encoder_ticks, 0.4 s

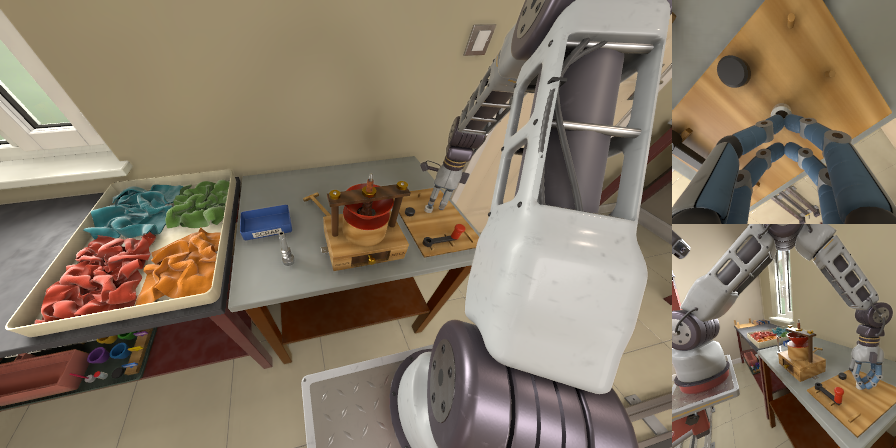R joints 29 45 96 0 40 11, 813 -293 49, -1 0 -100, 76 -65 0, 0, tips 18 -7 147, 18 8 147, -18 7 148, -18 -6 148. Torso joints 372. Camera 304 174 583, 67 -14 -73, -21 -98 0
2382,2555,3140,2043,2500,2177,0,18,-7,147,18,8,147,-18,7,148,-18,-6,148,372

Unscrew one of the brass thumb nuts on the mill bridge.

2382,2551,3139,2042,2505,2178,0,18,6,141,18,-10,138,-18,-14,138,-18,13,138,372
